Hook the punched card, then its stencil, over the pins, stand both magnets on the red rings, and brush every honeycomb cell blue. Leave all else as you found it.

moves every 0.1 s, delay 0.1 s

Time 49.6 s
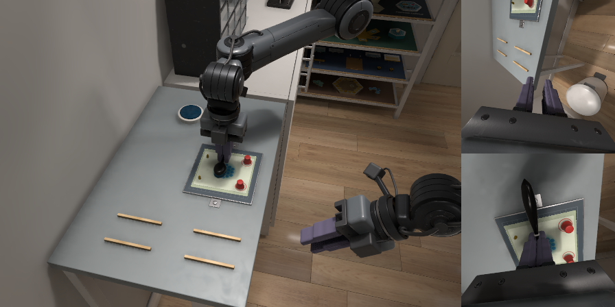C546 R497655393499600500597500476005e565589446 L535640329429569512568572488020e641563276

R513503502
R512503505
R510503508
R505502511
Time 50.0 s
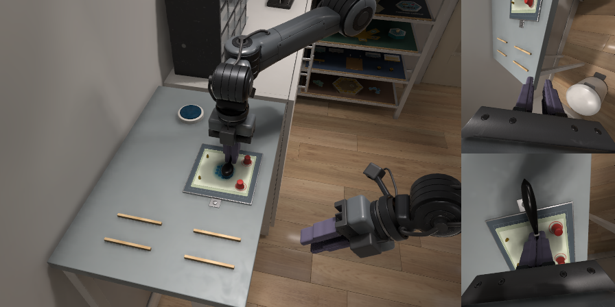C546 R502656393499600499597501476005e567588448 L535640329429569512568572488020e641563276

R501503513
R496503511
R493502509
R490502506
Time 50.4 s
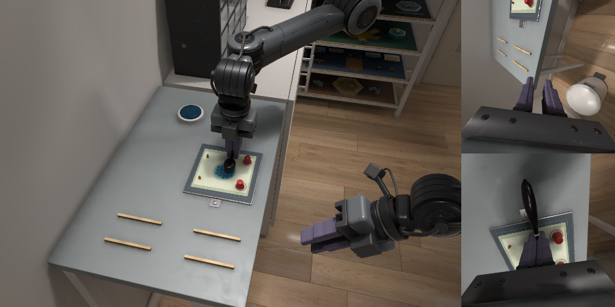C546 R502656397500600499597500476005e570588449 L535640329429569512568572488020e641563276

R489502503
R489502499
R491502495
R494502492
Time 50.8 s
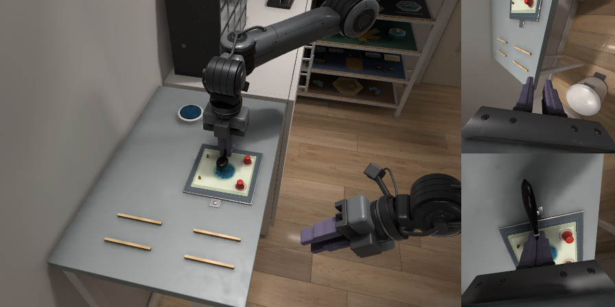C546 R497656398500600500597500476005e567589446 L535640329429569512568572488020e641563276

R499502491
R504502491
R508502492
R511502494
